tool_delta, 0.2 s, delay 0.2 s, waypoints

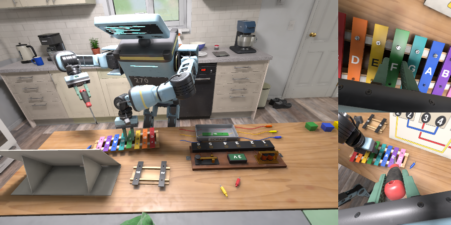R -466 376 797, 38 76 -52, -81 1 -58, 32. L -242 586 691, 2 98 -18, -99 0 -11, 25. Base. Camera 637, -3 53 85, 100 5 0

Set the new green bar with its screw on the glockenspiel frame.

R501500500500500500468 L499500507500499500497 B500500500
